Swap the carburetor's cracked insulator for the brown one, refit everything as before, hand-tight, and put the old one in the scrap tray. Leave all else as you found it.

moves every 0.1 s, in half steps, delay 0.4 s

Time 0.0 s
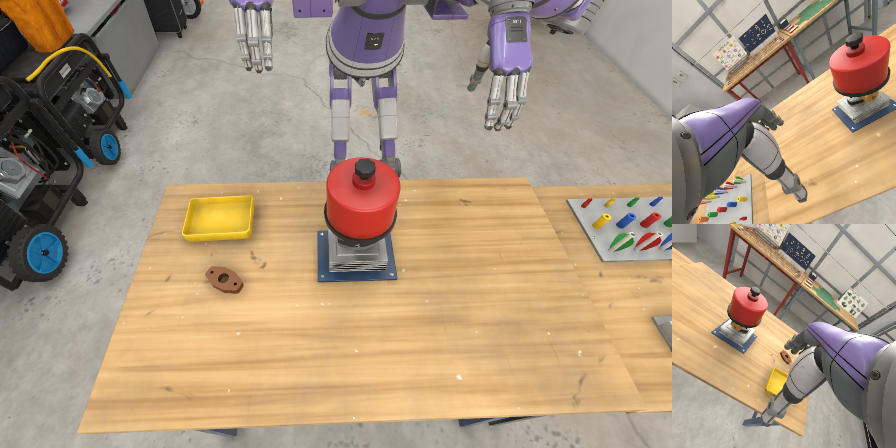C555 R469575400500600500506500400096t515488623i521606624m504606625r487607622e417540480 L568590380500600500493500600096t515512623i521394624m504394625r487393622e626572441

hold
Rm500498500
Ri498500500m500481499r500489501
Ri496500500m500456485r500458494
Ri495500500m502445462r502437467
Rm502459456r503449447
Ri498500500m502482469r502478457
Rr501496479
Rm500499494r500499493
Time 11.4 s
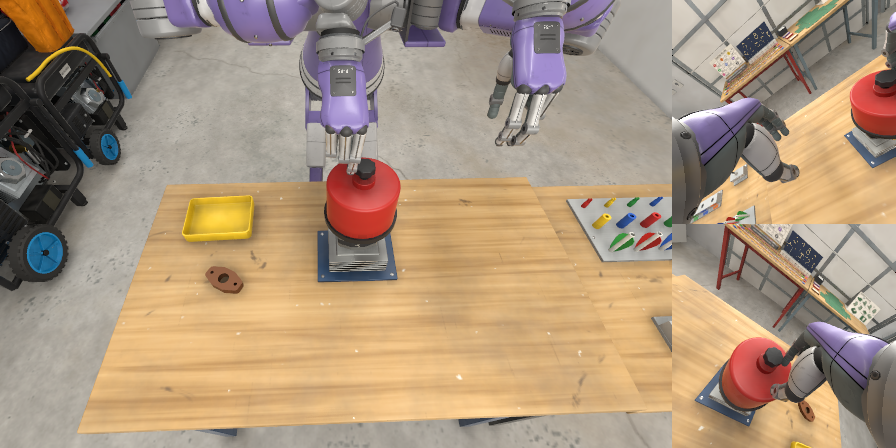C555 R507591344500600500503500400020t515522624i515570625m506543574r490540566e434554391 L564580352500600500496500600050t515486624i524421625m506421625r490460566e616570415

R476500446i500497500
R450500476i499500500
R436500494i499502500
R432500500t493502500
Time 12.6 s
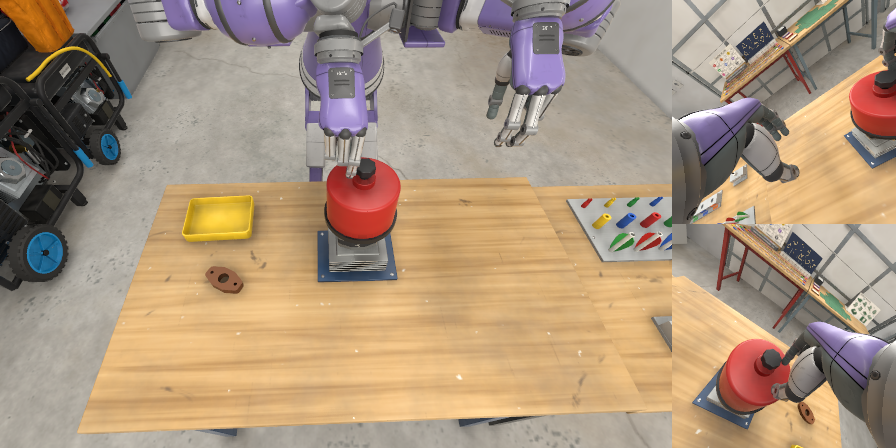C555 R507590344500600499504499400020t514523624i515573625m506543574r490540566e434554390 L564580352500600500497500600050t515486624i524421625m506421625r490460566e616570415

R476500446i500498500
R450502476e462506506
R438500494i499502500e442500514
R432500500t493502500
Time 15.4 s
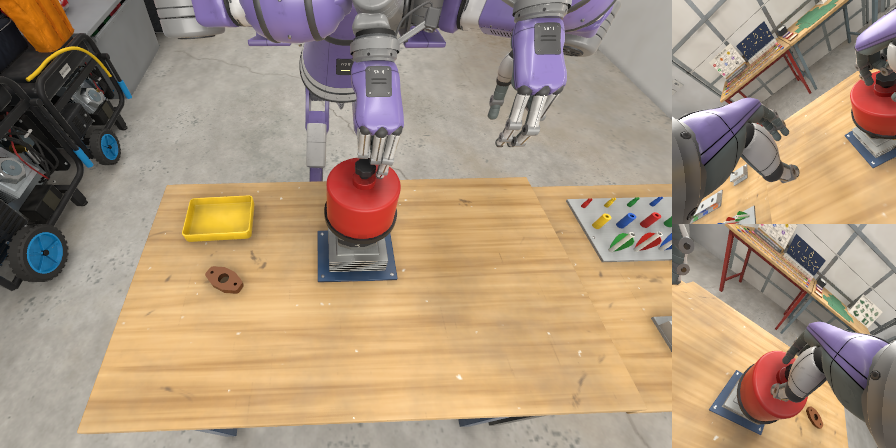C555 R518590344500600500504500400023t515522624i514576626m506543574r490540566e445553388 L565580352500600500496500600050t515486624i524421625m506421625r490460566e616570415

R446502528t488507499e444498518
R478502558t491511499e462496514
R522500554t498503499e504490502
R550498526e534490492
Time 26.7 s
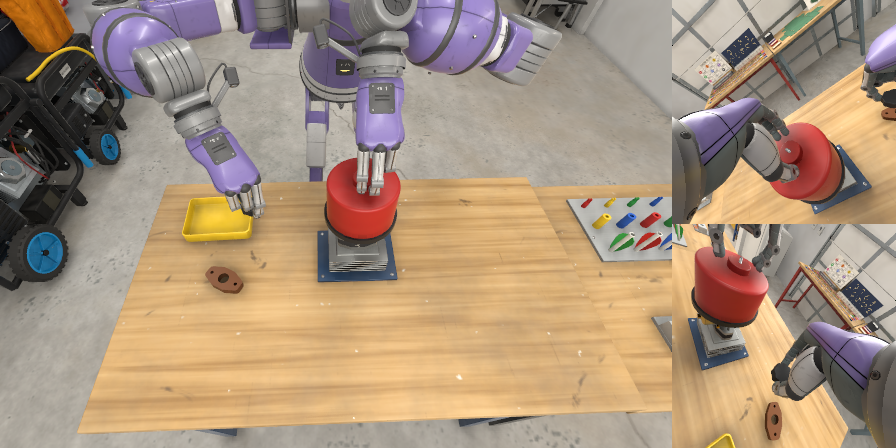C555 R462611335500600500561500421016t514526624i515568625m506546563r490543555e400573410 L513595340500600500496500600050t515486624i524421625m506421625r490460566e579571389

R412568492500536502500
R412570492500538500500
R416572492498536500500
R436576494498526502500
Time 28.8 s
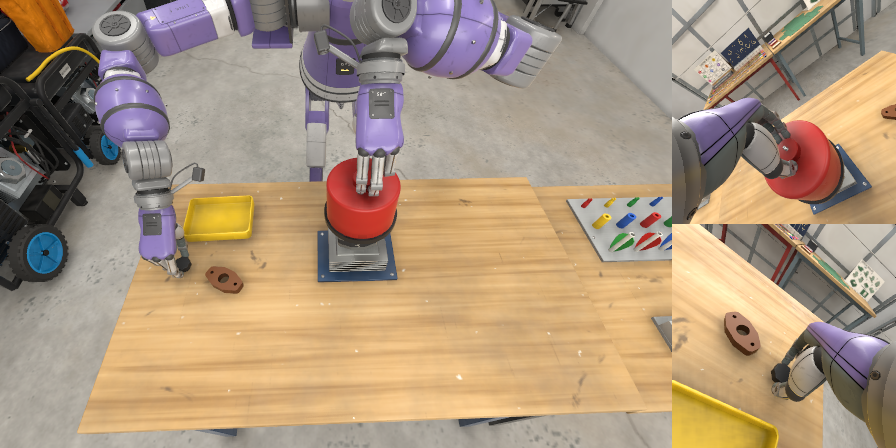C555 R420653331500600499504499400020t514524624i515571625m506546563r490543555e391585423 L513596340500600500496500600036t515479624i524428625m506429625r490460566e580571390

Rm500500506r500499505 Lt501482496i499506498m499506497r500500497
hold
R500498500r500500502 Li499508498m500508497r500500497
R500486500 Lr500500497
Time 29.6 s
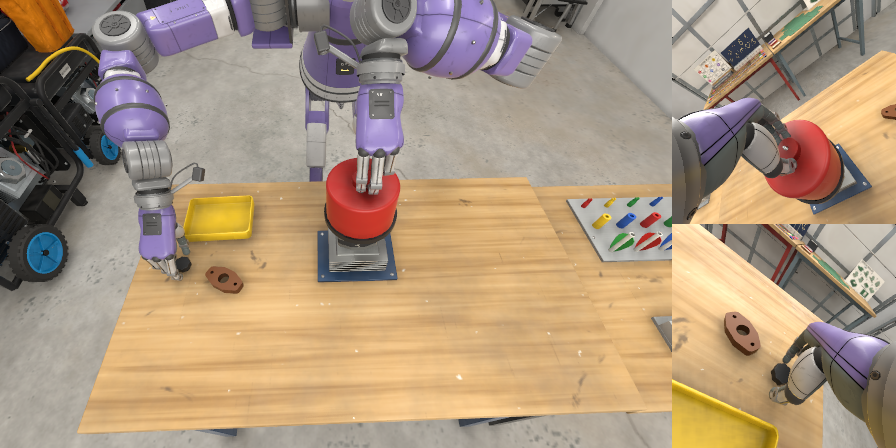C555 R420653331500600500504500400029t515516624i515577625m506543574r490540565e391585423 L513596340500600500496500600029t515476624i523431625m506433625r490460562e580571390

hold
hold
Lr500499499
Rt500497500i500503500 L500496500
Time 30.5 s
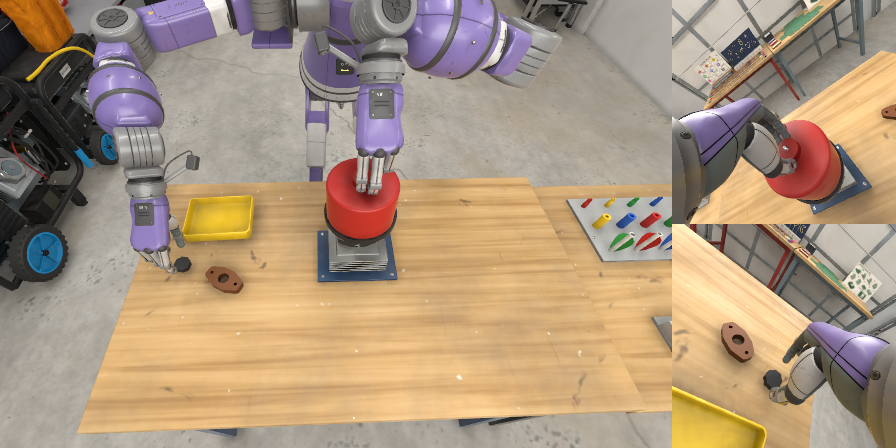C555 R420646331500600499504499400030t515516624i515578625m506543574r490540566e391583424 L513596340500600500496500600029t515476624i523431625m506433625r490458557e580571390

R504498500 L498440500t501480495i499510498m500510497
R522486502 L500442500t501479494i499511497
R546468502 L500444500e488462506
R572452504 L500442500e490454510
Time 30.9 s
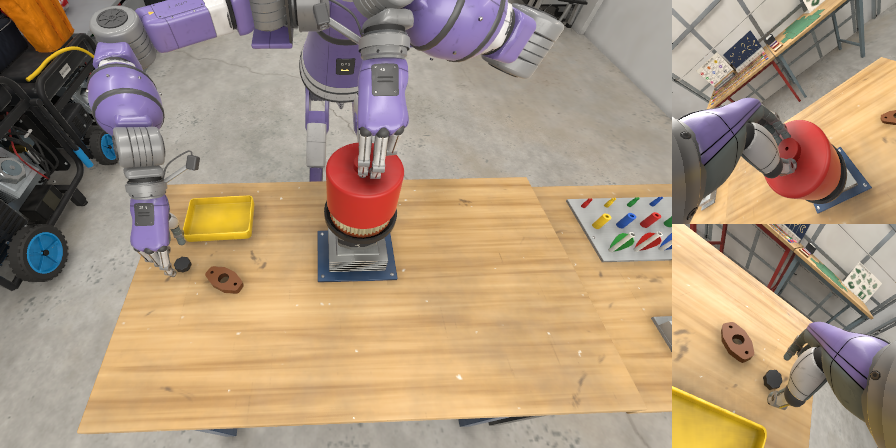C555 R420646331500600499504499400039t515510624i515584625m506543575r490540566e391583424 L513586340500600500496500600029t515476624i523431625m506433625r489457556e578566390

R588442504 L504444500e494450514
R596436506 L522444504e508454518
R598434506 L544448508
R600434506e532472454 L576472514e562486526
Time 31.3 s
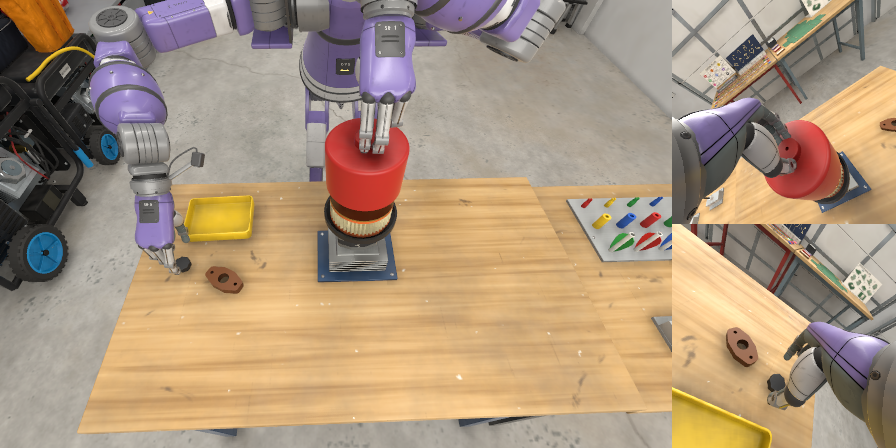C555 R425643331500600499504499400039t515510624i515584625m506543575r490540566e391582423 L513574340500600500497500600029t514476624i524431625m507433625r490457556e575559390

R598436506 L598504516e590502534
R602432506 L604538518500498500500e602526536
R600434506502500500500 L596562516e592546532
R598436504 L584578514e582556532
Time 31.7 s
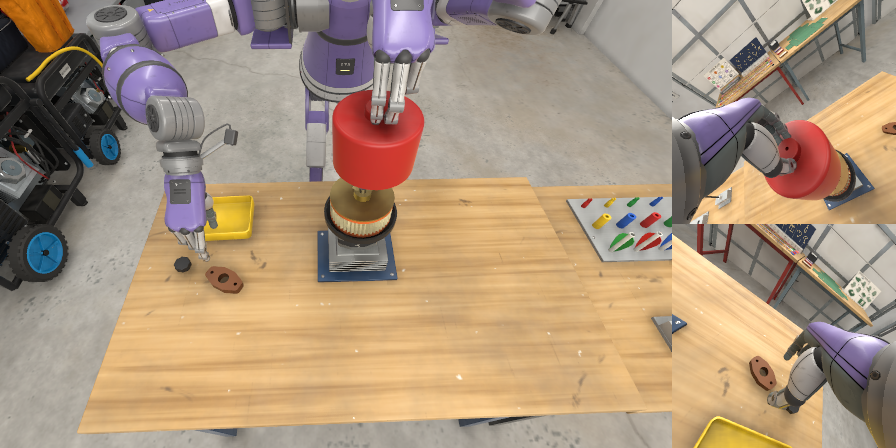C555 R443630332500600499504499400039t515510624i515584625m506543575r490540566e395579416 L517563341500600500496500600029t514476624i524431625m507433625r490457556e576550394

R596438504 L578582514e580558540
R598436506 L576582514e574552546
R598434506 L578582514
R596434506 L578582514
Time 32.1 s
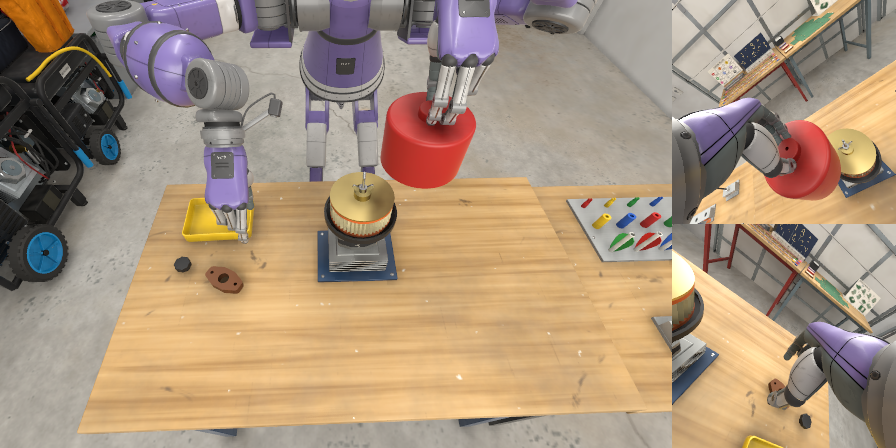C555 R464616333500600499504499400039t515510624i515584625m506543575r490540566e404572406 L537568344500600499496501600029t514476624i524431625m507433625r490457556e595555400

R596438506 L578582514
R600446506e588460468 L578584514t503480494m499510496
R600458506e586466474 L578582514
R582476504e570478482 L578582514
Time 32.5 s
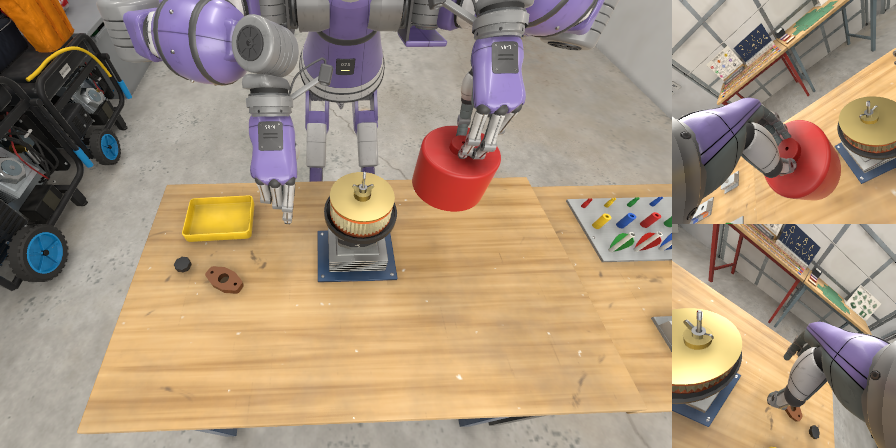C555 R484603334500600500504500400039t515510624i515584625m506543575r490540566e417565396 L553586347500600499496501600029t514476624i524431625m507433625r490457556e611566410

R562490504500500498500e552488488 L578584514
R532500502 L576582514
L572582512
L558586510
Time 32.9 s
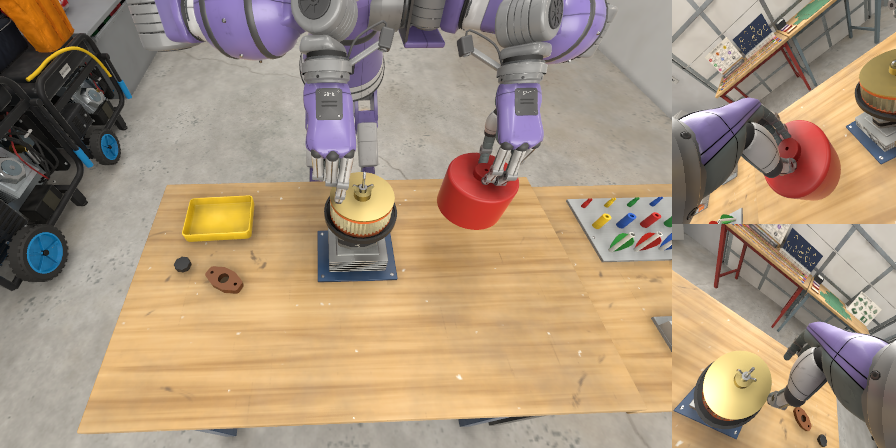C555 R504592336499600500504500400039t515510624i515584625m506543575r490540566e434558389 L569603350500600500496500600029t515476624i524431625m506433625r490457556e622576423

L536582506
L518568504
L506546502t500480495
L500520500
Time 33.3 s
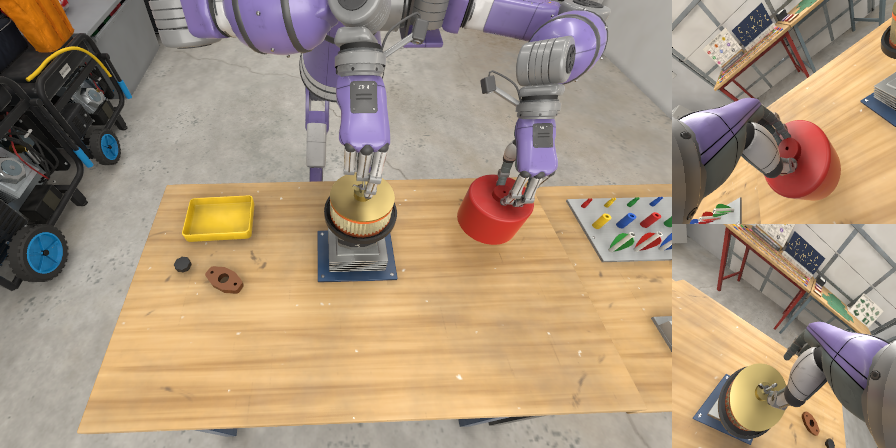C555 R513591336500600500504500400039t515510624i515584625m506543575r490540566e442556388 L585620352500600500496500600029t516476624i524431625m506433625r490457556e629581437

L498506500
hold
hold
R494514494 L500500500t501484496i499508498m500507498
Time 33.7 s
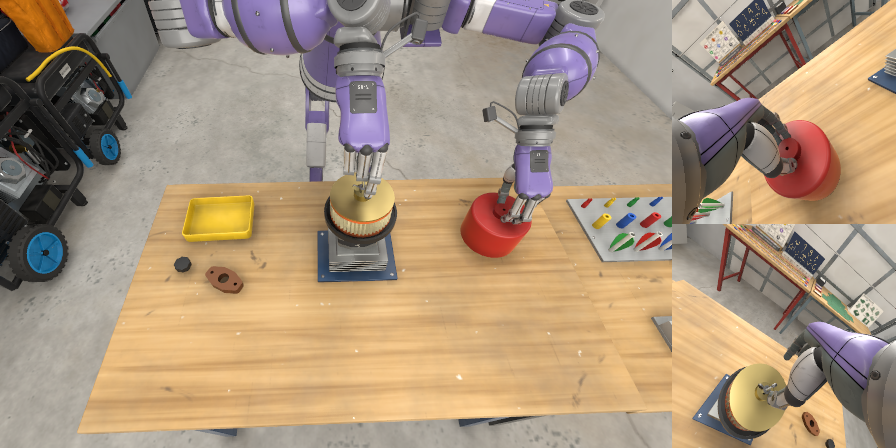C555 R513591336500600500504500400039t515510624i515584625m506543575r490540566e442556388 L590633353500600500496500600029t516476624i524431625m506433625r490457556e631584441

R488530490 Lt500495499i500503499m500502499
R486542488 Lt500501500i500499500m500499500
R488542492 Lt500501500i500499500m500499500
R496536496 Lt500501500i500498500m500498500
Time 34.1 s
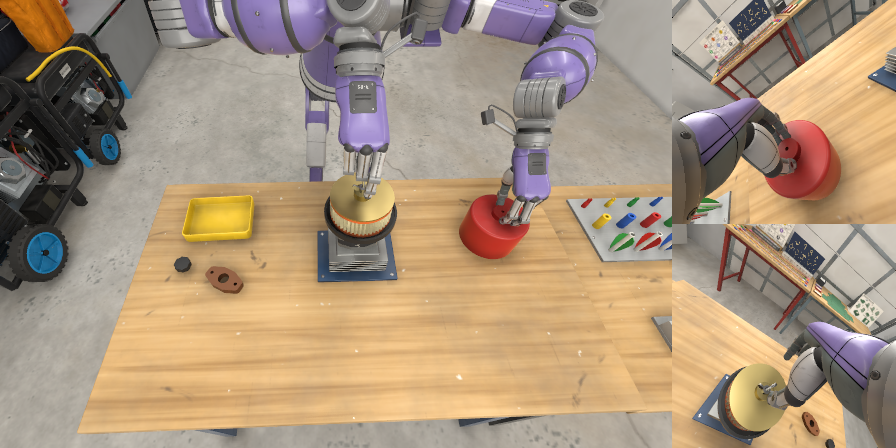C555 R513591336500600500504500400039t515510624i515584625m506543575r490540566e442556388 L590635353500600500496500600029t515476624i524432625m506433625r490457556e631584441

R500524496 Lt500502500i500498500m500498500
R496512486 Lt500505500i500494500m500493500r500501502
R490504476 L500498500t500508500i500492500m500490500r500501505
R494500472 L500486500t500506500r500501505
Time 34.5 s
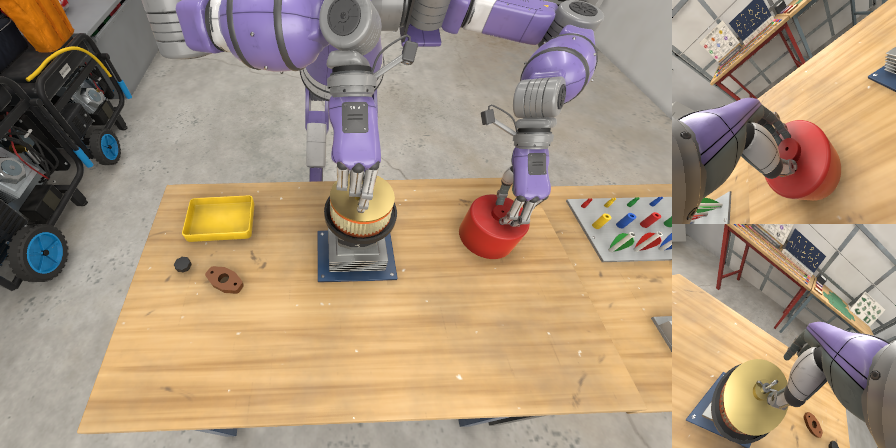C555 R510598334500600500504500400039t515510624i515584625m506543575r490540566e439560387 L590635353500600500496500600032t514478624i524430625m506432625r490457556e631584441

R502498470 L500474500r500501505
R512500472t499505500 L500466500r500501505
R522500476498500500500t499507500 L500466498t501500500r500501504
R530498488t501508500e532494494 L500476498r500501503
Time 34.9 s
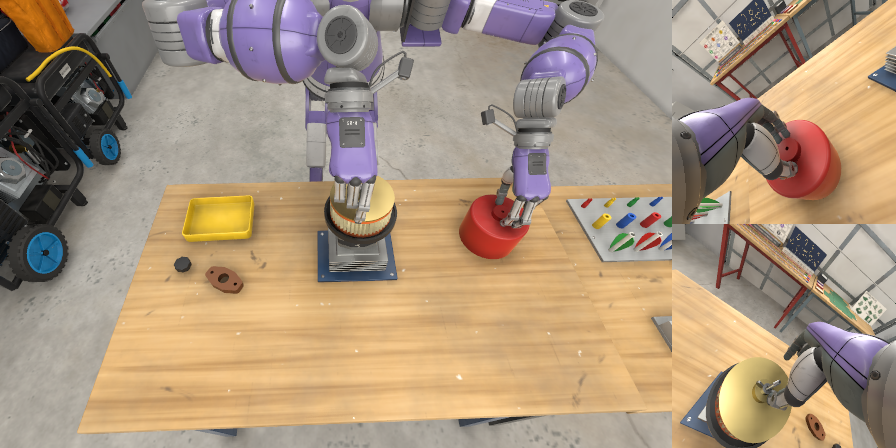C555 R509601332500600500504500400041t516507624i515584625m506543575r490540566e439562387 L590635353500600500496500600043t514483624i524424625m506425625r490458558e631584441

R536498500e530492496
R534498514t505506501e522492498
R526500526e510492500
R512500536t506501501
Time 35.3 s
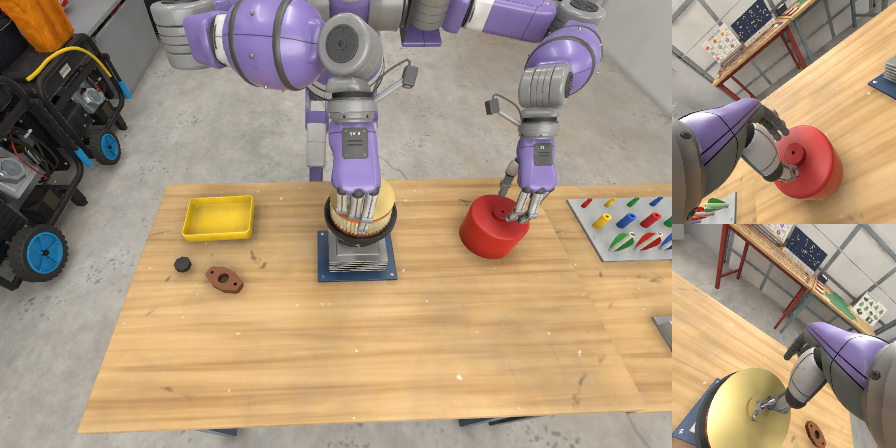C555 R511601326500600500504500400043t512506624i515584625m506543575r490540566e443563386 L590629353500600500496500600050t515486624i524421625m506421625r490459564e631583441

R500500538t505497500
R484500532t503494500
R474500522t501492500
R466500510t499492500
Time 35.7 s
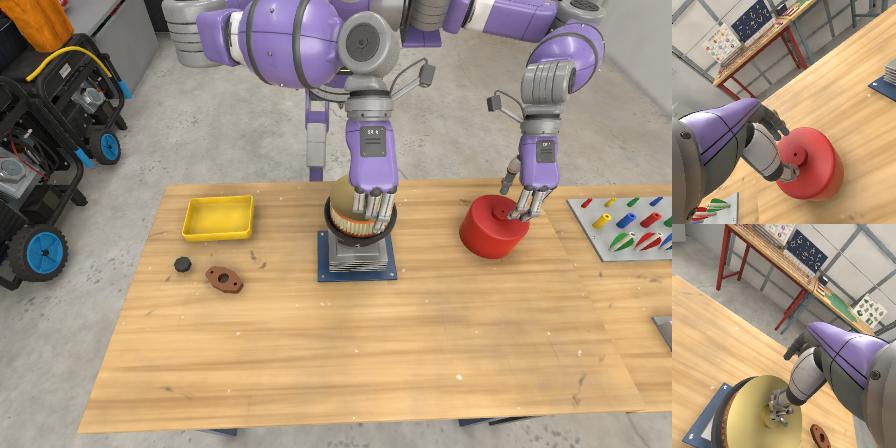C555 R517601328500600500504500400034t513515624i515584625m506543575r490540566e447562385 L590628353500600500496500600050t515486624i524421625m506421625r490460566e631583441

R464500498t497492500
R468500484t495494500
R476500474t494496499
R488500466t493499499
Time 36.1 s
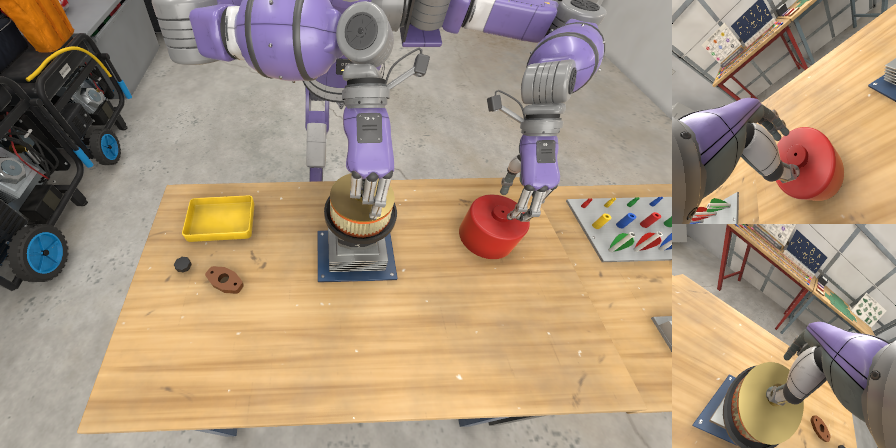C555 R515601334500600499504499400034t519514625i515584625m506543575r490540566e443561386 L590628353500600500496500600050t515486624i524421625m506421625r490460566e631582441

R500498462
R516498468t496505500
R526498474t497506500
R534500488t500507501
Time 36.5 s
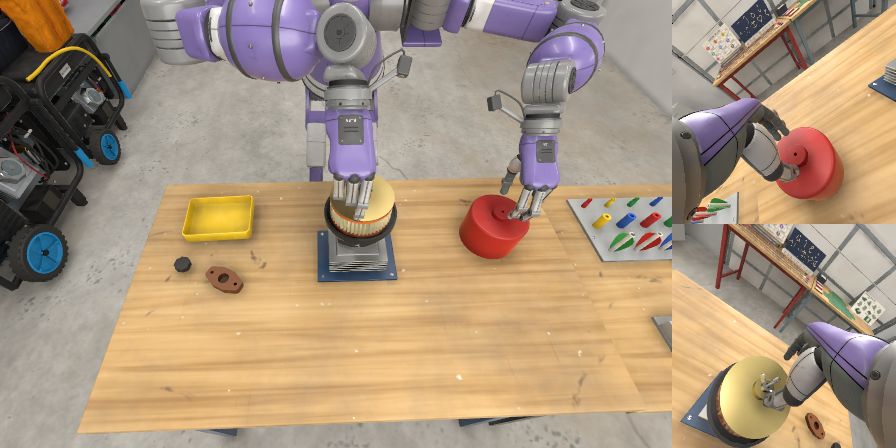C555 R509601333500600500504500400043t519506625i515584625m506543575r490540566e438562387 L590628353500600500496500600050t515486624i524421625m506421625r490460566e631582441

R536500502t502508501
R532500516t504507501e522488498
R526500526t506505500
R514500534t507502500
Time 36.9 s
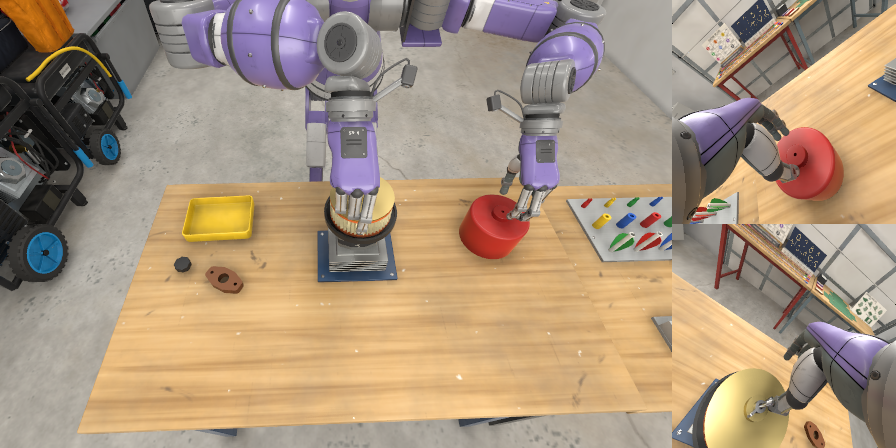C555 R511601326500600500504500400045t511504623i515584625m506543575r490540566e443563386 L590628353500600500496500600050t515486624i524421625m506421625r490460566e631582441

R502502538t507499500
R486502532t506496501
R474502524t503493501
R466500512t501492500
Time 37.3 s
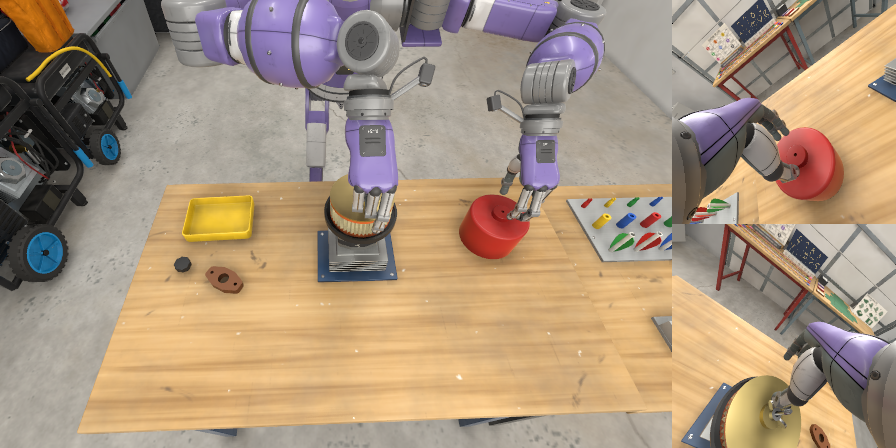C555 R517601328500600500504500400035t510514624i515584625m506543575r490540566e447561385 L590627353500600500496500600050t515486624i524421625m506421625r490460566e631582441

R464500502t498492500
R468500486t496493500
R474500476t494495500
R484500466t493498500
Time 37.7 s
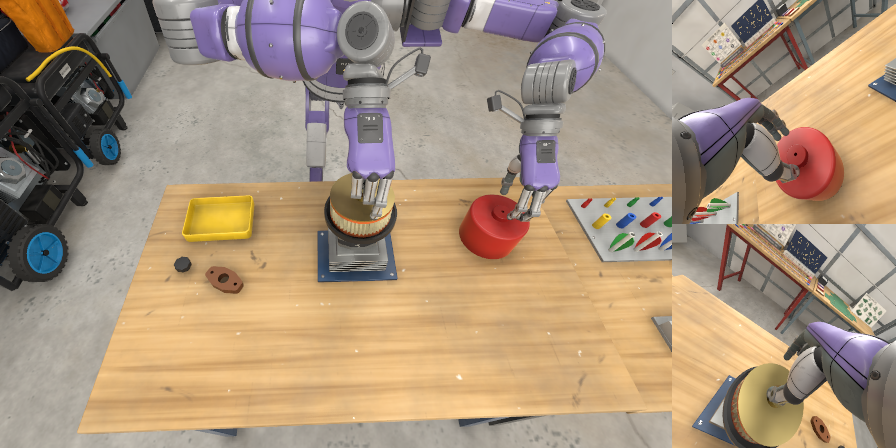C555 R515601334500600499504499400034t519515624i515584625m506543575r490540566e443561386 L590628353500600500496500600050t515486624i524421625m506421625r490460566e631582441

R498498462t493502499
R514498466t494505500
R524500474t496507500
R532500488t499508500
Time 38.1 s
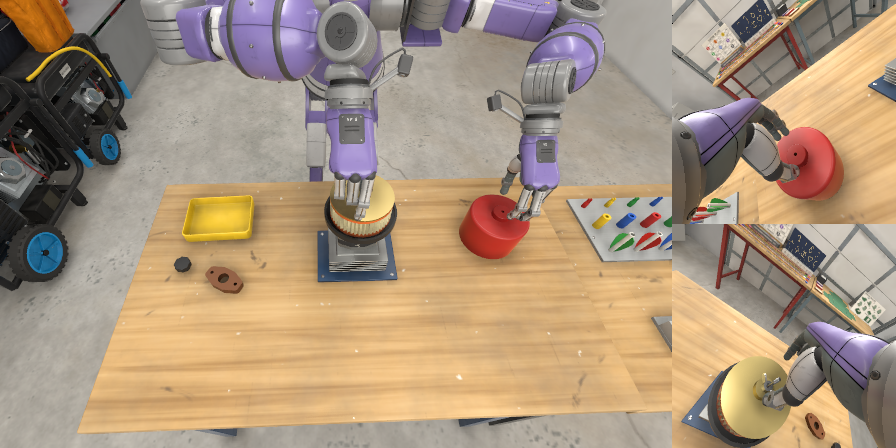C555 R509601333500600500504500400044t520505625i515584625m506543575r490540566e438562387 L590628353500600500496500600050t515486624i524421625m506421625r490460566e631582441

R536500498t502508500e530494496
R534500512t504507500e524488498
R528500524t506505500
R516498534t507503501
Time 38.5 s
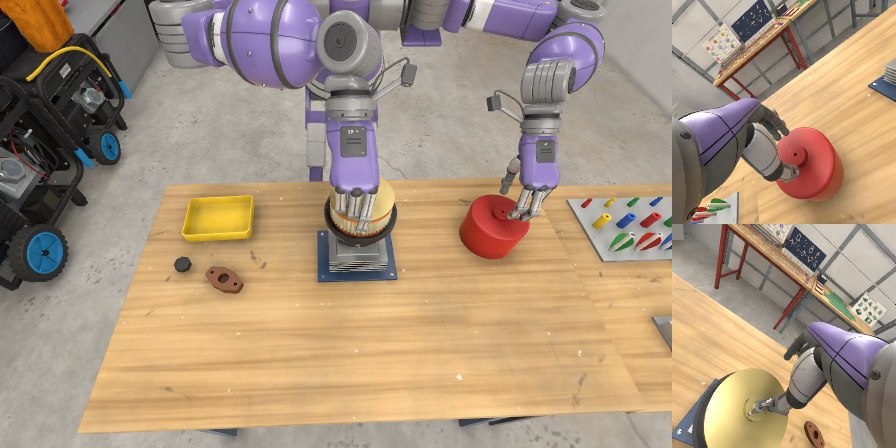C555 R511601326500600500504500400045t511504624i515584625m506543575r490540566e443563386 L590628353500600500496500600050t515486624i524421625m506421625r490460566e631582441

R504500538t507499501
R488502534t506496501
R476502526t504494500
R468502514t501493500
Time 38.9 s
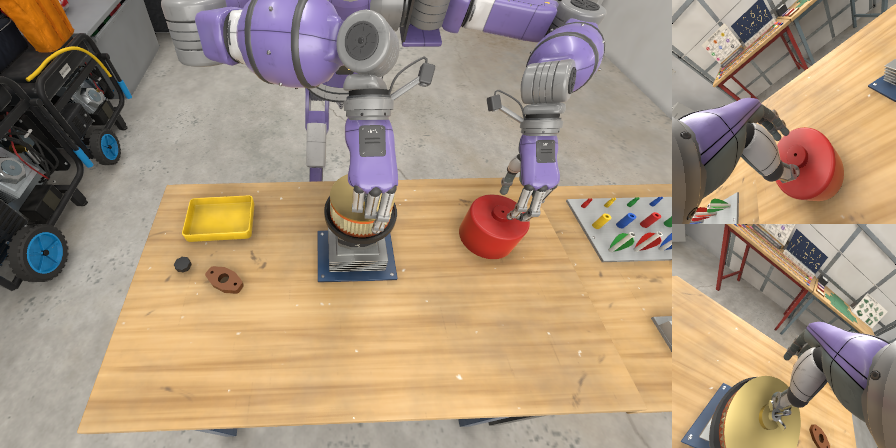C555 R517601328500600500504500400035t510513623i515584625m506543575r490540566e447561385 L590627353500600500496500600050t515486624i524421625m506421625r490460566e631582441

R464500502t498492500
R466500488t496493500
R472500476t495494500
R484500468t494497500
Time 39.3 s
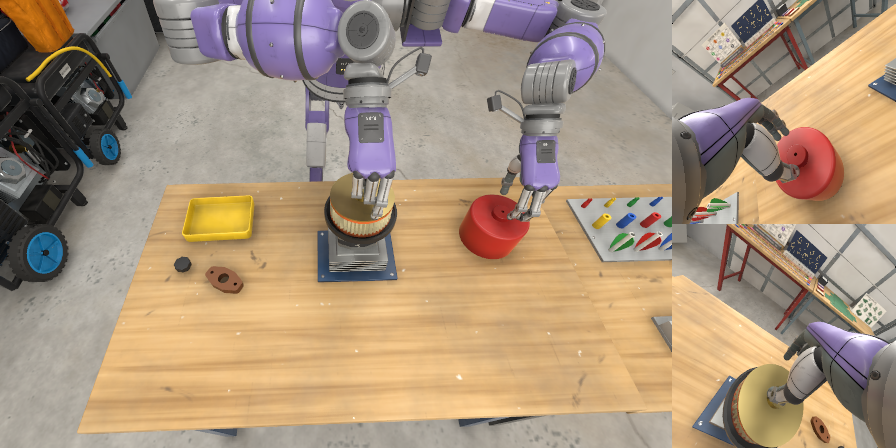C555 R515601334500600499504499400033t519515624i515584625m506543575r490540566e443561386 L590628353500600500496500600050t515486624i524421625m506421625r490460566e631582441

R496498464
R512498466t495504500
R522498472t497506500
R532500484t499508500
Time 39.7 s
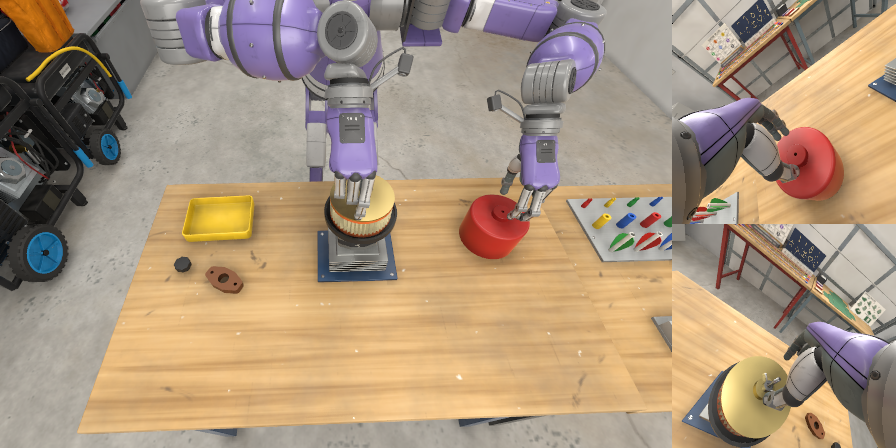C555 R509601333500600500504500400043t520506624i515584625m506543575r490540566e438562387 L590628353500600500496500600050t515486624i524421625m506421625r490460566e631582441

R536500496t502509501e532490496
R534500512t504509501e528490496
R530500524t506506501
R518500532t507503500
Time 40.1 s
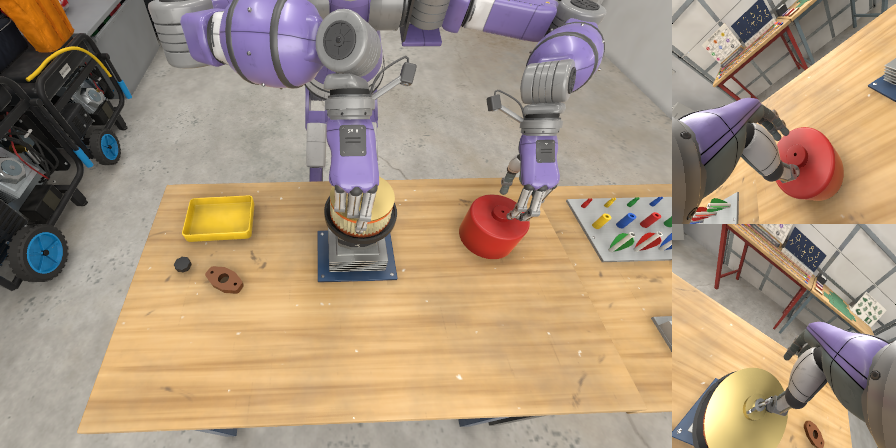C555 R510600326500600500504500400046t512502624i515584625m506543575r490540566e442562386 L590628353500600500496500600050t515486624i524421625m506421625r490460566e631582441

R506500536t507500500
R490500534t504497500
R478500530t502494500
R468500516t500492500
